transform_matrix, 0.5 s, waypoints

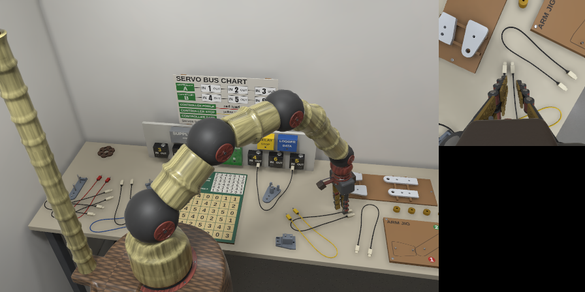R 602 -472 65, 9 -14 -99, -84 -54 0, 21. Base. Camera -543 -373 1264, 74 24 -63, 27 -96 -5
matrix: 0.535 -0.840 0.092 0.602 -0.828 -0.543 -0.140 -0.472 0.168 -0.001 -0.986 0.065; gripper: 0.021
base: 0.000 0.000 0.000

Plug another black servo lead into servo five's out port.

matrix: 0.542 -0.835 0.092 0.595 -0.823 -0.550 -0.143 -0.471 0.170 0.002 -0.985 0.022
